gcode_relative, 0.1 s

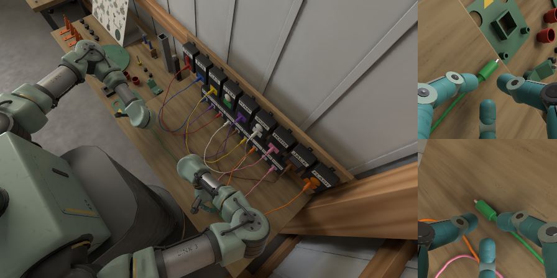R 387 -257 45, -1 -64 -77, 1 77 -64, 23, tips 0 -20 147, 17 10 146, -17 9 146. L 388 307 46, 7 64 -77, 9 76 64, 24, tips 0 20 147, 17 -10 147, -17 -10 146. Base. Camera 298 -285 894, 28 30 -91, 76 -65 2

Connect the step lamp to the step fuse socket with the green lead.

T1 G91 G1 X-0.1 Y-7.2 Z-7.1 A0.0 B0.0 C0.2 S23.4
T2 G91 G1 X1.4 Y7.3 Z-7.3 A0.0 B0.0 C1.0 S23.9
